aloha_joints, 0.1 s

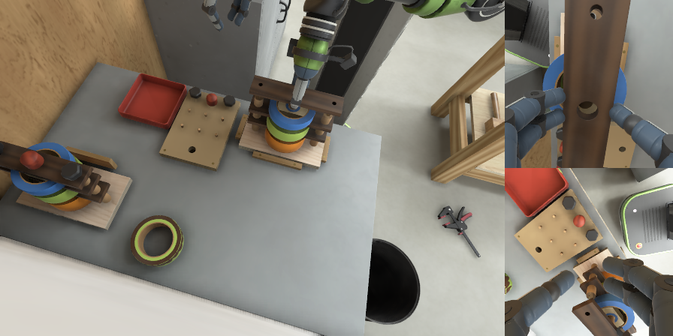R joints -9 -23 136 -11 -69 -161, 388 -192 1100, 11 4 -99, -98 16 -10, 27, tips 0 -23 145, 12 22 146, -12 22 147. L joints -41 -5 110 -33 -85 -123, 403 15 1027, -2 -1 -100, 94 33 -3, 42, tips 0 29 144, 12 -30 146, -12 -30 146. Torso joints 832. Base. Camera 820 149 1521, -38 -20 -91, -58 82 6
[-0.715, -0.086, 1.927, -0.574, -1.480, -2.142, 0.33, 0.000, 0.029, 0.144, 0.012, -0.030, 0.146, -0.012, -0.030, 0.146, -0.154, -0.405, 2.382, -0.200, -1.200, -2.812, 0.22, 0.000, -0.023, 0.145, 0.012, 0.022, 0.146, -0.012, 0.022, 0.147, 0.832, 0.000, 0.000, 0.000]

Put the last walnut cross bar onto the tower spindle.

[-0.725, -0.091, 1.924, -0.576, -1.479, -2.130, 0.21, 0.000, 0.003, 0.136, 0.012, -0.008, 0.139, -0.012, -0.008, 0.139, -0.153, -0.405, 2.382, -0.199, -1.200, -2.812, 0.22, 0.000, -0.023, 0.145, 0.012, 0.022, 0.146, -0.012, 0.022, 0.146, 0.832, 0.000, 0.000, 0.000]
